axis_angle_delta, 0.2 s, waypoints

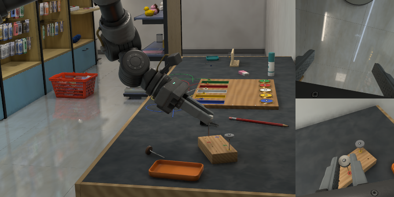R 333 -788 91, -8 -84 -53, -100 9 0, 21. L 526 -45 277, 0 0 -100, 0 100 0, 110. Camera -726 -890 418, 94 22 -25, 21 -98 -4

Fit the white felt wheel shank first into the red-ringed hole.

right position: 0.1 0.0 -1.1; rotation: 0.97 0.16 -0.19 0.7; gripper: 0.0
left position: 0.0 0.0 0.0
